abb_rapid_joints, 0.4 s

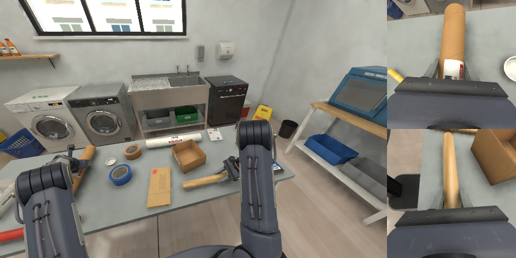R joints -3 44 -51 103 59 77 13, 425 -264 25, 12 73 -68, 99 -2 15, 37. L joints 9 58 -36 57 46 24 116, 717 497 33, 65 18 -74, -1 -97 -24, 59. Torso joints 503. Base. Camera 58 -23 672, 78 -21 -60, -26 -97 0
T_ROB_R: MoveAbsJ [-3.3,43.7,-50.9,103.0,58.9,77.0,12.6], vmax, fine, tool0;
T_ROB_R: g_MoveTo 37.0;
T_ROB_L: MoveAbsJ [9.0,57.6,-36.4,57.3,46.0,23.8,115.9], vmax, fine, tool0;
T_ROB_L: g_MoveTo 58.5;
Set_torso [503.4];
Set_base [0.0,0.0,0.0];

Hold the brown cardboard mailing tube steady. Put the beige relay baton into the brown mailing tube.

T_ROB_R: MoveAbsJ [-3.7,43.0,-51.2,103.0,58.5,77.3,13.2], vmax, fine, tool0;
T_ROB_R: g_MoveTo 0.0;
T_ROB_L: MoveAbsJ [8.6,57.1,-36.9,57.4,45.7,24.4,116.4], vmax, fine, tool0;
T_ROB_L: g_MoveTo 48.6;
Set_base [0.2,0.1,0.0];
